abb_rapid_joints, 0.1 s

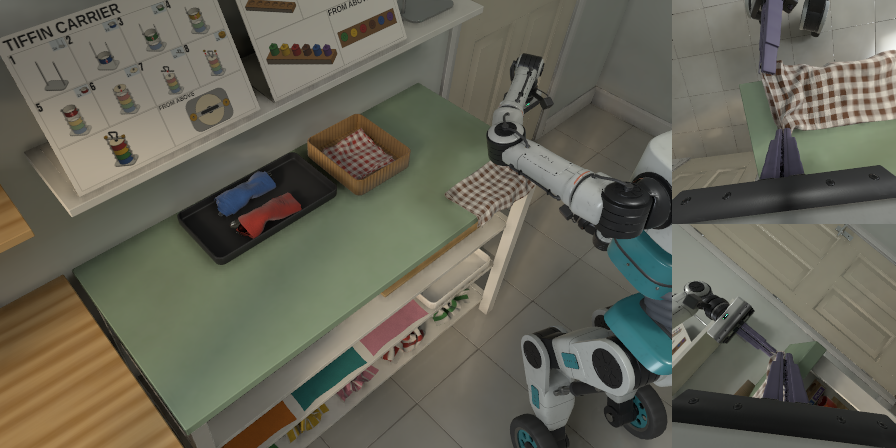R joints 45 7 -115 91 -54 -99 -11, 465 40 804, 98 12 14, 18 -50 -85, 4. L joints 80 15 -76 63 77 -94 66, 576 94 833, 1 -3 -100, -34 94 -4, 2. Torso joints 292. Base. Camera -494 1046 1942, 63 -24 -74, -35 -94 0
T_ROB_R: MoveAbsJ [45.4,7.1,-114.7,91.0,-54.0,-99.1,-10.9], vmax, fine, tool0;
T_ROB_R: g_MoveTo 3.6;
T_ROB_L: MoveAbsJ [79.9,15.1,-75.7,62.6,76.9,-93.8,65.7], vmax, fine, tool0;
T_ROB_L: g_MoveTo 2.0;
Set_torso [291.7];
Set_base [0.0,0.0,0.0];

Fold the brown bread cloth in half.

T_ROB_R: MoveAbsJ [45.1,6.9,-114.7,90.5,-56.6,-98.5,-19.7], vmax, fine, tool0;
T_ROB_R: g_MoveTo 5.0;
T_ROB_L: MoveAbsJ [80.1,18.4,-74.8,66.8,77.6,-94.5,66.5], vmax, fine, tool0;
T_ROB_L: g_MoveTo 0.0;
Set_base [-0.1,0.0,0.0];
